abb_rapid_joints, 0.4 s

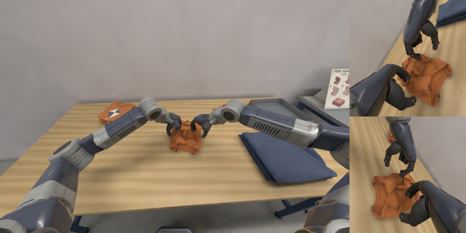R joints 48 94 -94 96 86 -49 12, 532 -127 919, 0 0 -100, 77 63 0, 47, tips 15 16 125, 24 78 125, 6 78 125, -10 40 66, -21 39 60. L joints 24 71 -71 89 57 -72 19, 545 4 918, 1 0 -100, -77 63 -1, 47, tips 15 -16 124, 24 -77 125, 6 -77 125, -10 -40 66, -22 -39 59. Torso joints 510. Base. Head 0 40. Camera 119 -1 1381, 76 0 -65, 0 -100 0
T_ROB_R: MoveAbsJ [48.1,93.6,-94.0,96.4,86.0,-48.8,11.6], vmax, fine, tool0;
T_ROB_R: g_MoveTo 46.8;
T_ROB_R: Set_thumb [14.9,16.1,124.6];
T_ROB_R: Set_index [23.5,77.6,125.4];
T_ROB_R: Set_middle [6.2,78.2,125.2];
T_ROB_R: Set_ring [-9.8,40.5,66.0];
T_ROB_R: Set_little [-21.4,38.9,59.6];
T_ROB_L: MoveAbsJ [23.7,70.9,-70.5,88.9,57.1,-72.3,19.2], vmax, fine, tool0;
T_ROB_L: g_MoveTo 46.6;
T_ROB_L: Set_thumb [14.6,-15.7,124.2];
T_ROB_L: Set_index [23.9,-77.2,125.5];
T_ROB_L: Set_middle [6.4,-77.4,125.0];
T_ROB_L: Set_ring [-10.1,-40.4,65.9];
T_ROB_L: Set_little [-21.7,-39.1,59.2];
Set_torso [510.2];
Set_base [0.0,0.0,0.0];
Set_head [-0.1,40.1];

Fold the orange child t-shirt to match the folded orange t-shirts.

T_ROB_R: MoveAbsJ [51.2,91.5,-98.3,105.2,76.4,-46.3,21.7], vmax, fine, tool0;
T_ROB_R: g_MoveTo 47.1;
T_ROB_R: Set_thumb [15.1,16.3,124.5];
T_ROB_R: Set_index [23.5,77.7,125.4];
T_ROB_R: Set_middle [6.1,78.2,125.2];
T_ROB_R: Set_ring [-9.9,40.7,65.4];
T_ROB_R: Set_little [-21.3,39.1,59.7];
T_ROB_L: MoveAbsJ [26.8,66.0,-74.7,96.2,51.7,-72.4,24.6], vmax, fine, tool0;
T_ROB_L: g_MoveTo 46.8;
T_ROB_L: Set_thumb [14.7,-15.4,124.2];
T_ROB_L: Set_index [23.9,-77.3,125.5];
T_ROB_L: Set_little [-21.4,-39.0,59.3];
Set_torso [515.5];
Set_base [0.1,0.0,0.0];
